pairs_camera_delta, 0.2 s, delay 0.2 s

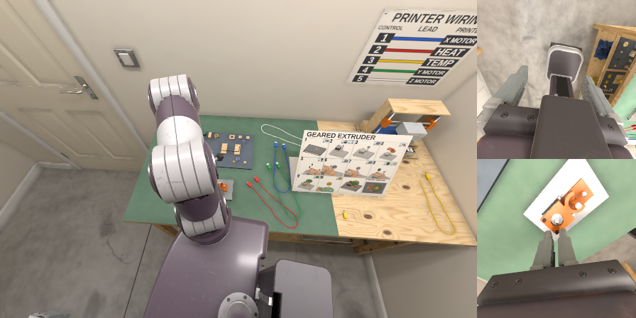R -139 110 835, 0 52 85, 79 53 -32, 12. L -466 448 474, 0 53 85, 18 -84 52, 94. Base. Head -79 58. Camera 1711, 0 -53 -85

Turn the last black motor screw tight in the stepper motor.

R: position x=+0 y=+4 z=+7 rotation rx=+0.3 ry=-16.4 rz=-26.7 | L: position x=+0 y=+0 z=+0 | base forward=+0 left=+0 turn_left=+0.0
